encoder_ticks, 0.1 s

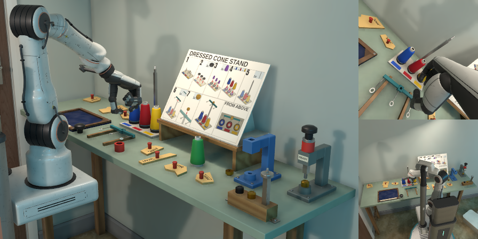R joints -32 -13 131 -53 44 42, 485 165 897, 2 -16 -99, 100 5 1, 15, tips 24 41 155, 24 92 156, 9 62 106, -14 57 94, -30 56 84. Torso joints 376. Base. Camera -617 -1506 1490, 61 74 -30, 77 -64 0
1689,1902,3543,1449,2549,2525,15,24,41,155,24,92,156,9,62,106,-14,57,94,-30,56,84,376,0,0,2048

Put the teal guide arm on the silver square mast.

1741,1908,3612,1506,2397,2616,16,25,41,155,24,92,156,9,62,106,-14,58,93,-30,55,84,376,0,0,2048
